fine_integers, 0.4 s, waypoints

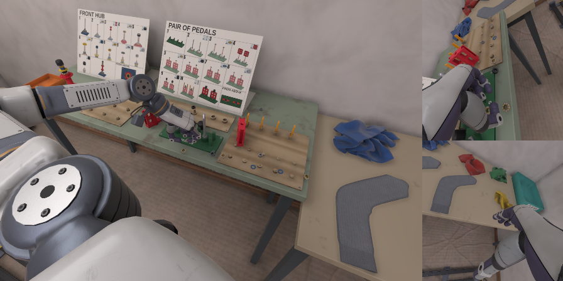R 425 -440 254, 0 0 -100, 100 0 0, 96, tips 15 -12 123, 21 106 124, 4 106 125, -13 107 122, -28 104 102. L 360 465 38, 3 0 -100, -70 71 -2, 9, tips 17 -29 105, 18 -63 106, 6 -43 73, -10 -40 65, -21 -39 59. Base. Head 47 46. Camera 104 60 534, 47 51 -72, 74 -68 0
42521,-44002,25418,22213,22214,2,9600,1497,-1204,12306,2110,10565,12424,396,10633,12532,-1253,10668,12163,-2814,10436,10223,36043,46538,3831,-11801,28853,-220,895,1714,-2929,10487,1796,-6325,10579,604,-4323,7331,-961,-3998,6524,-2122,-3877,5886,0,0,0,8277,8000

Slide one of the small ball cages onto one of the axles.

42535,-44014,25404,22213,22215,-2,9600,1492,-1200,12307,2112,10562,12425,393,10631,12533,-1256,10666,12164,-2816,10434,10224,35677,47234,3148,-12305,28903,11,1616,1671,-2487,10625,1663,-6883,10772,550,-4334,7450,-980,-4018,6550,-2136,-3925,5935,-5,5,3,8274,8000
